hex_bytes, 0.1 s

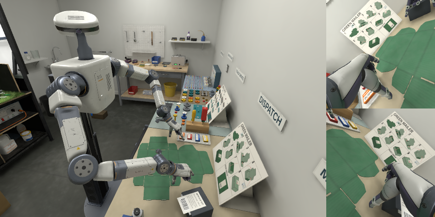R 117 740 574, 16 99 6, 93 -17 32, 72, tips 15 -12 123, 15 105 124, 6 44 75, -10 40 66, -22 39 60. L 107 740 928, 15 98 -9, -83 17 54, 72, tips 15 12 123, 15 -105 124, 6 -44 74, -10 -40 66, -22 -39 60. Base. Camera 812, 0 47 88, 100 -1 0

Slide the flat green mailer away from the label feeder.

8107E289A8008008003FA80080080080080080080080080080080080080080080080181989780080080040A800800800800800800800800800800800800800800800800800800
